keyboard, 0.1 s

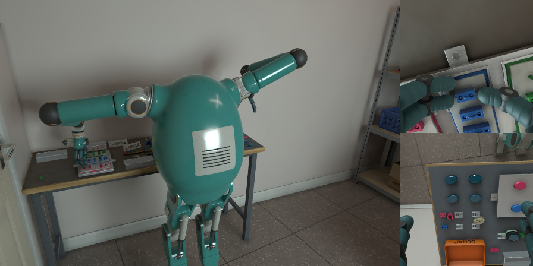R 267 501 1578, 1 100 1, -92 1 -40, 126, tips 0 -75 146, 12 74 147, -12 74 147. L -604 703 1306, -1 100 1, -7 -1 100, 24, tips 0 21 129, 12 -19 130, -12 -21 131. Base. Camera 722, 1 38 93, 100 -1 0

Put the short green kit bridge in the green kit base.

L> r2 x1
